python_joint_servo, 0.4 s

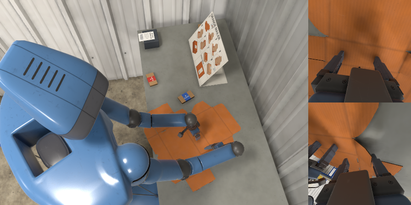R joints 15 27 59 20 -109 -12, 510 -257 834, -28 42 -86, -7 -91 -42, 69. L joints -35 27 57 -4 -76 26, 534 -81 797, 16 -2 -99, -16 -99 0, 93. Torso joints 725. Base. Camera 31 -507 2404, 24 41 -88, 79 -60 -6
right.servo_j([0.267, 0.477, 1.023, 0.358, -1.903, -0.208])
right.gripper.move(0.069)
left.servo_j([-0.607, 0.477, 0.996, -0.075, -1.330, 0.461])
left.gripper.move(0.093)
torso.move(0.725)
base.move(0.000, 0.000, 0.000)

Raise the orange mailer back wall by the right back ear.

right.servo_j([0.340, 0.560, 0.830, 0.568, -1.919, -0.277])
left.servo_j([-0.610, 0.485, 0.949, -0.093, -1.307, 0.469])
left.gripper.move(0.094)
